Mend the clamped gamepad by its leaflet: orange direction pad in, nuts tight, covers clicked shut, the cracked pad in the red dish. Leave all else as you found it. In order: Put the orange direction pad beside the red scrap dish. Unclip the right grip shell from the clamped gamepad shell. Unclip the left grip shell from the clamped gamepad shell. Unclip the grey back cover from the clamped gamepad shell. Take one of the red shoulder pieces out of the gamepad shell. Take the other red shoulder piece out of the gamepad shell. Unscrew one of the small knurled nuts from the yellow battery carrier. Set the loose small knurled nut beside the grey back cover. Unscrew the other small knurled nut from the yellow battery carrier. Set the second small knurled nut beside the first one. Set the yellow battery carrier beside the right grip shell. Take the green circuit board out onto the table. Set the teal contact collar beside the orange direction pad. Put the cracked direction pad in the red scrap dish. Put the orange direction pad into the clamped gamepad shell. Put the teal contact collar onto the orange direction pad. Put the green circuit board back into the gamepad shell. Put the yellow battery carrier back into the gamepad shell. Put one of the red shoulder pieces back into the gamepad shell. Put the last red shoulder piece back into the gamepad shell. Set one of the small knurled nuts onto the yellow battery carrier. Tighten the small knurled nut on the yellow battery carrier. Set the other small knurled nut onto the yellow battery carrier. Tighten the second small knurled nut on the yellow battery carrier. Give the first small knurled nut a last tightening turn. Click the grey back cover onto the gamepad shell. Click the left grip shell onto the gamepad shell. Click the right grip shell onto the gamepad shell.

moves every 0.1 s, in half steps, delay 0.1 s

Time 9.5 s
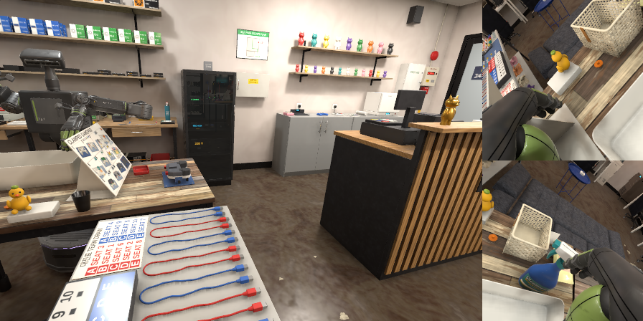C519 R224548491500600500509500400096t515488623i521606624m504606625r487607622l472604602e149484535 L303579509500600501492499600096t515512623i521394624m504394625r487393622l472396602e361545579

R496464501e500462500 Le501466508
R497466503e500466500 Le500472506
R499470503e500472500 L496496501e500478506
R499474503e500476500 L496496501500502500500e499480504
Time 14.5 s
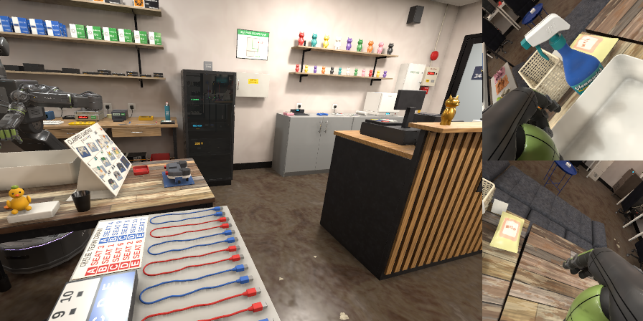C519 R155537486499600500509500400096t515488623i521606624m504606625r487607622l472604602e080471529 L235579502500600501492499600063t515507624i516402625m506456574r490460567l478461560e292534576

L528502463500496500500i499513489
L530508458t500497498i501515483
L530510456499496498500t500494493i501511485
L530510456t500490485i501509492
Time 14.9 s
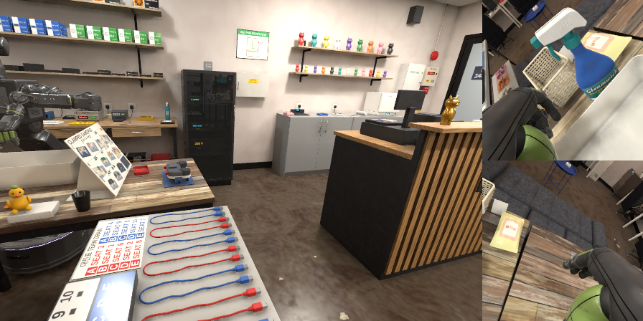C519 R155537486499600500509500400096t515488623i521606624m504606625r487607622l472604602e080471529 L242580494499600501490499599043t515496624i516421612m506456574r490460566l478460560e292535574

L530508456497496499500t500489483i501510498
L532508457t501490488i502512500
L532508457t501490494i501510500
L530510458500496500500t501489498i500505500
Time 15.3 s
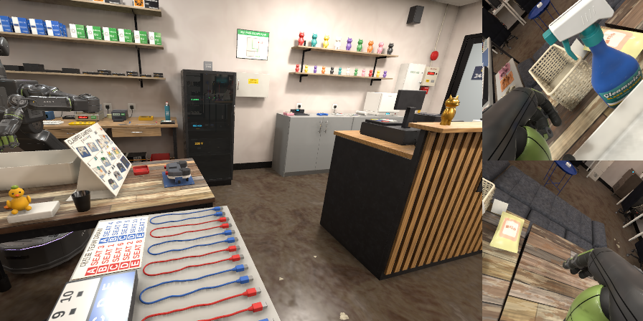C519 R155537486499600500509500400096t515488623i521606624m504606625r487607622l472604602e080471529 L249582484500600501488499599023t516483607i518433608m506456574r490460566l478460560e291537571

L530510458t501489499i500503500
L530510458499496498500i500501500
L530508458497496499500t500498500
L528508457t500497498i501509496m500500499r500499498l501500498
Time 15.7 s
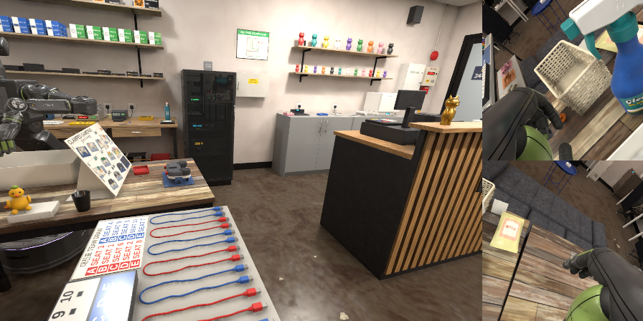C519 R155537486499600500509500400096t515488623i521606624m504606625r487607622l472604602e080471529 L256585475500600501485499599009t517471606i518437608m506456574r490460566l478460560e290540566

L530510458500496500500t500498500i500501500m500500501r500499500l501500499
L530514458t501494498i501506497m500500499r500500499
L528514459497496499500t500500501i499496502m500500501r500500501
L529516461e489504474
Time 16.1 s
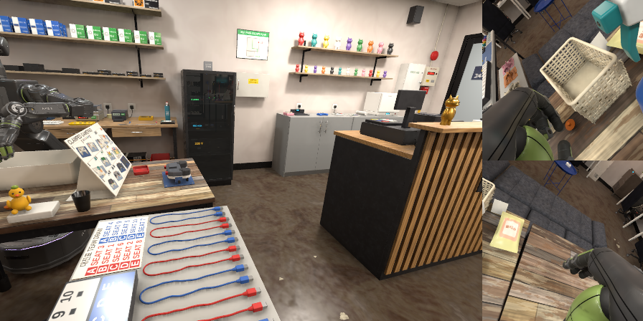C519 R155537486499600500509500400096t515488623i521606624m504606625r487607622l472604602e080471529 L263588465499600501483499599003t518467605i519441606m506457574r490460565l479460559e288542561

L527518461499498498500
L527522461t500501501
L525526462500496500500
L526528464
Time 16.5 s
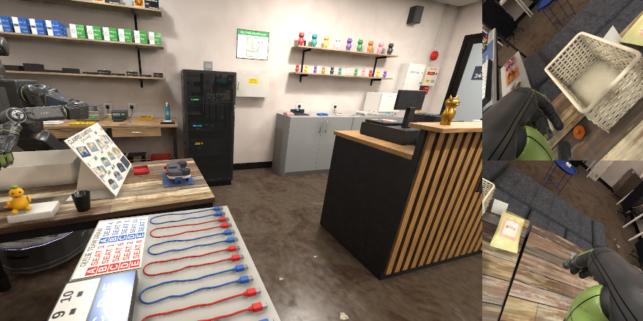C519 R155537486499600500509500400096t515488623i521606624m504606625r487607622l472604602e080471529 L270593456500600501481499598007t517469606i518438608m506457574r490460566l479460559e285544555

L525532466497498499500
L522538471497498499500
L519540475
L514542478499498498500
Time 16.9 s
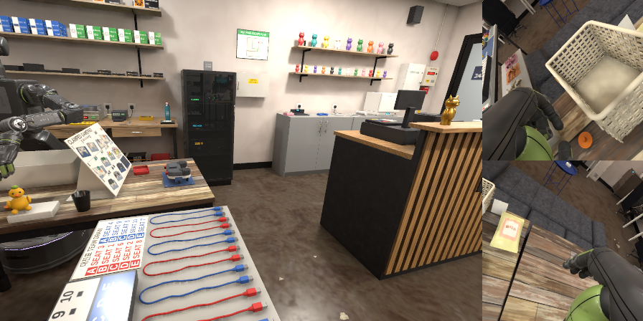C519 R155537486499600500509500400096t515488623i521606624m504606625r487607622l472604602e080471529 L275602449499600500479500598007t517469607i518438608m506457574r490460566l479460559e281547549

L509548484499498498500
L505548490
L504544494
L501530497
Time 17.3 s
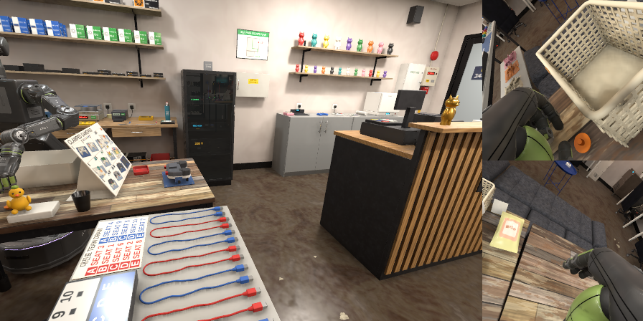C519 R155537486499600500509500400096t515488623i521606624m504606625r487607622l472604602e080471529 L278612446500600500478500598007t517469607i518438608m506457574r490460566l479460559e277552545

hold
hold
hold
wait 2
L497494503
